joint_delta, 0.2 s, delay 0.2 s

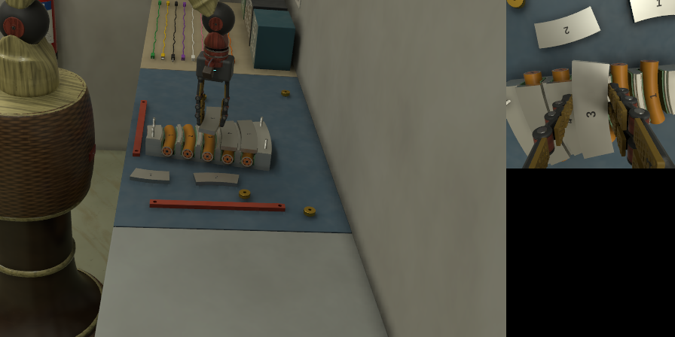R joints 3 8 33 99 1 39 -89, 538 -26 139, 0 2 -100, -99 10 0, 46. Torso joints 277. Base. Camera 641 -1599 935, 1 86 -51, 99 4 10

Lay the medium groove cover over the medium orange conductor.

R526526516492494469466489
